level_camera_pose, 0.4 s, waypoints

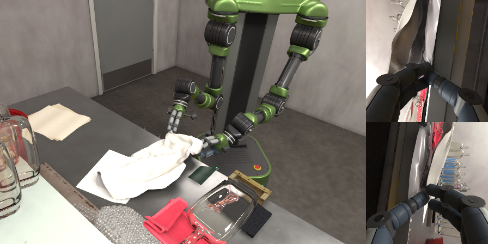R -1 617 874, -18 13 -97, 11 -98 -15, 0, tips 0 -8 145, 12 7 146, -12 8 146. L 102 639 783, -81 -10 -58, -8 100 -6, 0, tips 0 5 146, 12 -2 147, -12 -2 147. Camera 1403, 4 55 84, 100 -7 0
R500654468482513403511402485000t500500500i500500500m500500500 L526660446419490442492600494000t500500500i500500500m500500500

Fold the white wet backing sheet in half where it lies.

R501654470482513403511402484017t500490501i500508501m500508501 Lt500482491i500513494m500513493
